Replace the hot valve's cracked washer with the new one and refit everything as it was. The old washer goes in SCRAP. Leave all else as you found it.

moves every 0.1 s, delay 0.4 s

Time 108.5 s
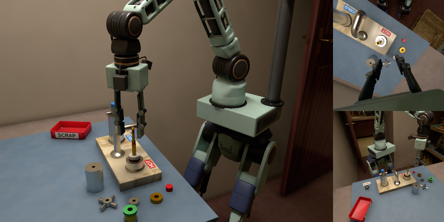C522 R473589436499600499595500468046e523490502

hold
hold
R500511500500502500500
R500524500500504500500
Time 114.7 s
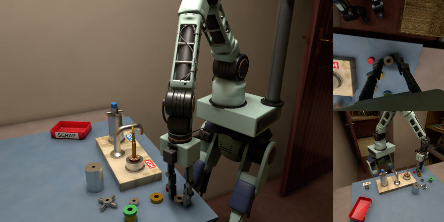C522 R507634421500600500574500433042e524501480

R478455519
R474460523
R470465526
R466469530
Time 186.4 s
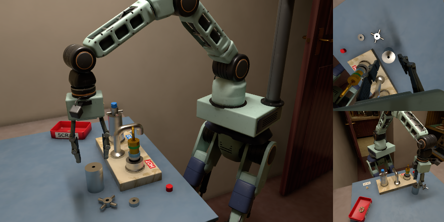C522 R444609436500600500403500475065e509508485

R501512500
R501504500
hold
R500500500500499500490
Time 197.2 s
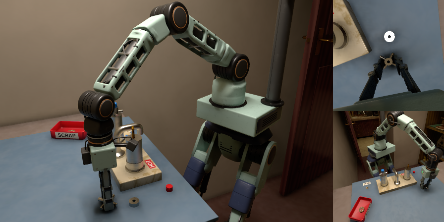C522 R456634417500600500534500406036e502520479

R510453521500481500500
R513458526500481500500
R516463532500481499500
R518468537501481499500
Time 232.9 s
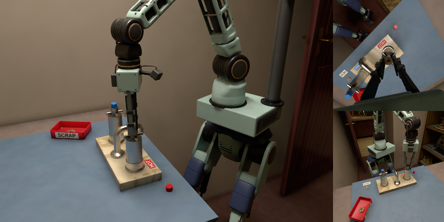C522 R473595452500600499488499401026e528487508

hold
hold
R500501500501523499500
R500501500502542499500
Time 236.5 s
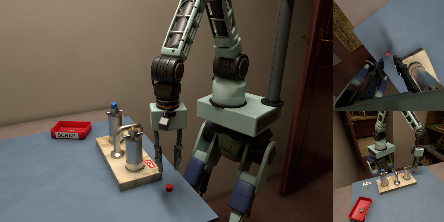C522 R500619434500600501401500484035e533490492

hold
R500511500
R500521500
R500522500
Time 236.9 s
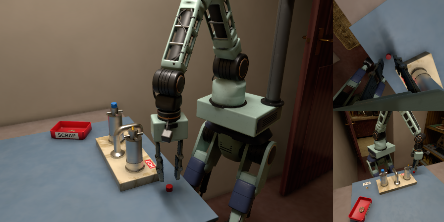C522 R500625433500600500402500480035e530493488

R500516501
R500509501
R500503500
hold
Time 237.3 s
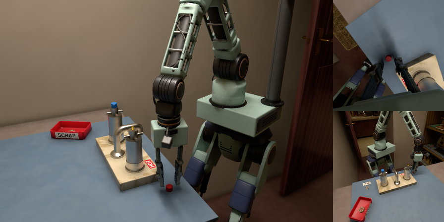C522 R500631433500600500402500480035e529495485

R500499500500500500491
hold
hold
hold
R500500500500500500473
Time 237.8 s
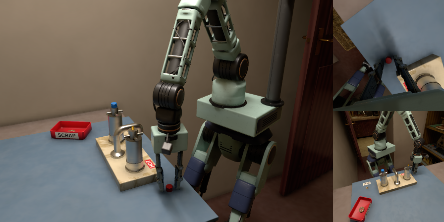C522 R500634434500600500402500480035e527497483

hold
hold
hold
hold
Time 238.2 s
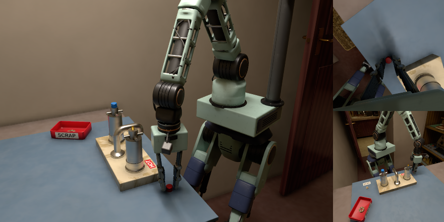C522 R500634434500600500402500480026e527497483

hold
hold
hold
R500487500
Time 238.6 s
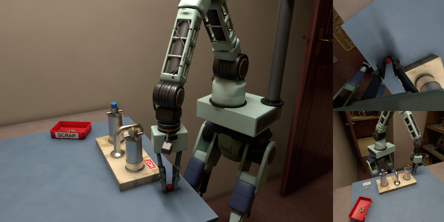C522 R500634434500600500402500480020e527497483

R500473500500498500500e506488516
R499460501500492500500
R496454502500485500500
R493451504500482499500
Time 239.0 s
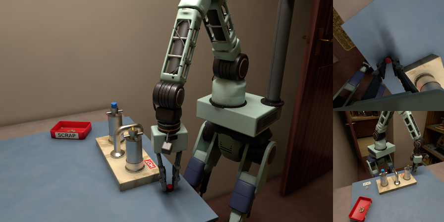C522 R500634434500600500402500480019e527497483

R490451506500482499500
R485455509501482499500
R480457512501482500500
R475462516500482500500
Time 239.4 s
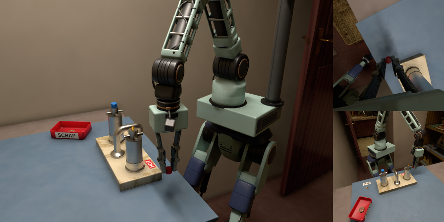C522 R499615434499600499406499465019e531490492

R470466520500482499500
R465475524500483499500
R463483525500482500500
R469495521500482500500
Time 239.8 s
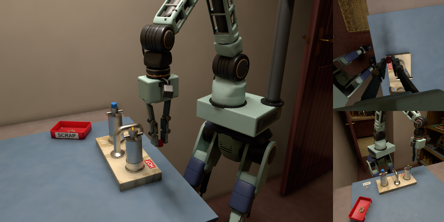C522 R492595439499600500419499441019e535485502

R478504514500483500500
R488505507501490501500
hold
hold
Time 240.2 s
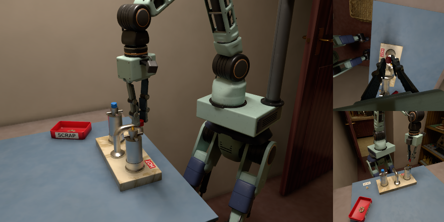C522 R477585449500600499438500422019e534484508

R500500500500500500500
hold
R500502500
R501507500
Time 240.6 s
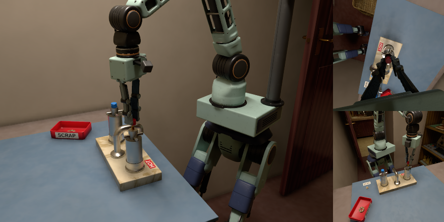C522 R472587452500600500448500415019e531485508

R500511500
R500508500
R500503500
hold
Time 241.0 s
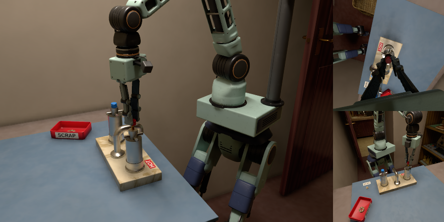C522 R472587452500600500448500415019e531485508

hold
R500503500
R500506500
R500508500
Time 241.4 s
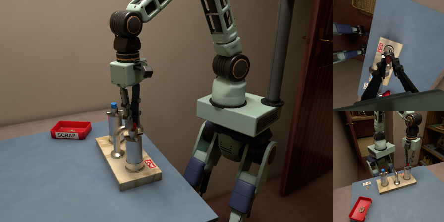C522 R472590452500600500448500415019e530486508

R500509500
R500513500
R500515500
R500516500
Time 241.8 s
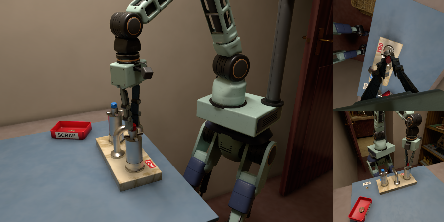C522 R472591452500600500448500415019e530486507

hold
hold
R500518500
R500520500
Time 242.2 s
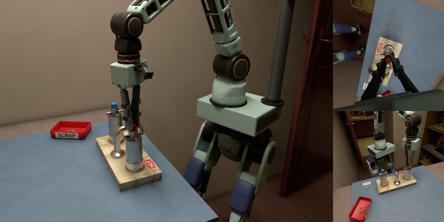C522 R472591452499600500448499415019e530486507

R500521500
hold
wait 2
R500510500
R500502500
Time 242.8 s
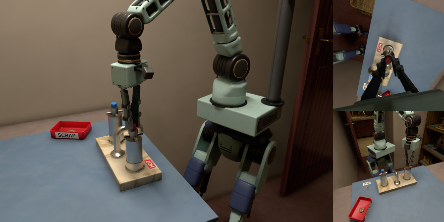C522 R472591452499600499448499415019e530486507

R500499500
R500498500
hold
hold
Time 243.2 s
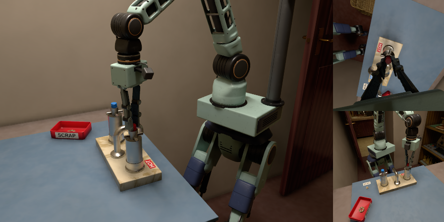C522 R472592452499600500448499415019e530486507

R500497500500500500514
hold
hold
hold
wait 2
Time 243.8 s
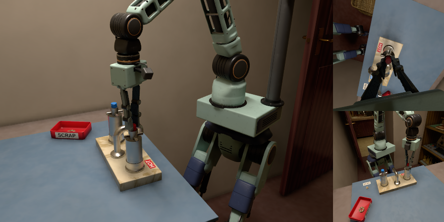C522 R472592452500600500448500415019e530486508

R501493500500500500540
R501479501500500500540
R506465505500500500540
R515458513500500499540
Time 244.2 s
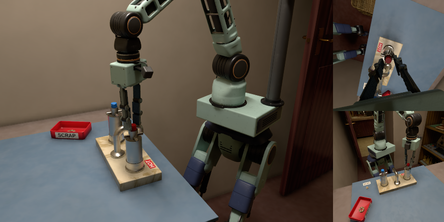C522 R472591452500600500448500415033e530486508

R520461517500500499540
R521470518500500500540
R516482513500500500540
R507493506501500499540
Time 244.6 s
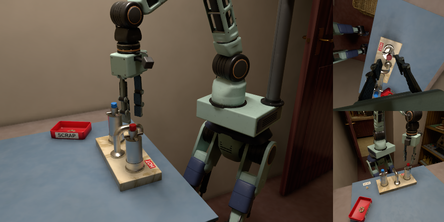C522 R473582453499600500448500415052e534484510

R501500501501500499530
hold
hold
R500500500
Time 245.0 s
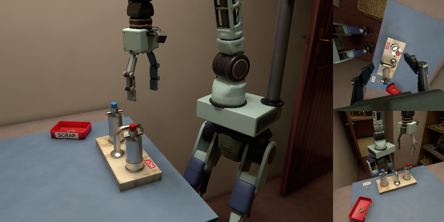C522 R482569460499600499448499415108e546480517

hold
hold
hold
hold
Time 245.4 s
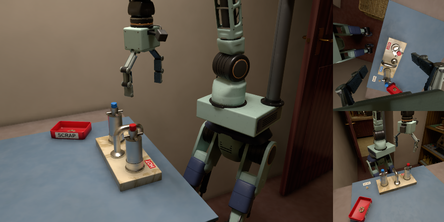C522 R482568460500600500448500415138e546480517

hold
hold
hold
hold
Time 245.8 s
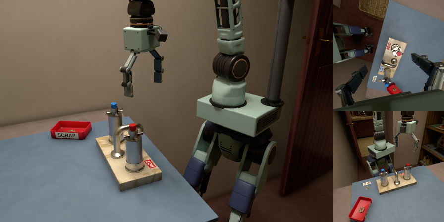C522 R482568460500600500448500415138e546480517

hold
hold
hold
hold
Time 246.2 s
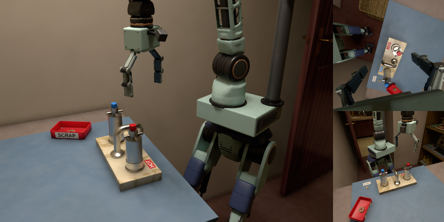C522 R482568460500600500448500415138e546480517

done
